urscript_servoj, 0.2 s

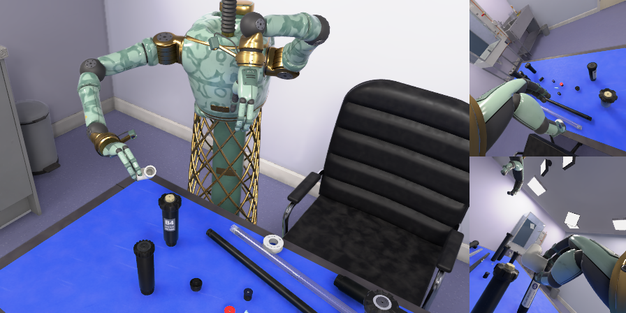R joints 76 56 76 86 -123 30 40, 512 -127 196, 45 70 -56, 57 26 78, 15, tips 11 19 104, 17 53 106, 4 41 103. L joints 138 21 64 74 111 81 -107, 465 101 366, -11 -22 -97, -90 -40 19, 54, tips 13 -6 105, 18 -73 106, 4 -73 105. Torso joints 663. Camera 1330 227 848, -82 -12 -56, -18 98 6
servoj([1.3282, 0.9815, 1.3240, 1.5051, -2.1486, 0.5255, 0.6899]) # right
rq_move(208) # right
set_thumb([0.011, 0.019, 0.104]) # right
set_index([0.017, 0.053, 0.106]) # right
set_middle([0.004, 0.041, 0.103]) # right
servoj([2.4018, 0.3678, 1.1145, 1.2870, 1.9375, 1.4167, -1.8667]) # left
rq_move(84) # left
set_thumb([0.013, -0.006, 0.105]) # left
set_index([0.018, -0.073, 0.106]) # left
set_middle([0.004, -0.073, 0.105]) # left
set_torso([0.663])

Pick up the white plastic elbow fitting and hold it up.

servoj([1.2637, 0.8879, 1.3702, 1.4792, -2.1401, 0.7180, 0.5780]) # right
rq_move(255) # right
set_thumb([0.014, 0.034, 0.101]) # right
set_index([0.017, 0.040, 0.101]) # right
servoj([2.4022, 0.3659, 1.1150, 1.2874, 1.9377, 1.4165, -1.8645]) # left
rq_move(83) # left
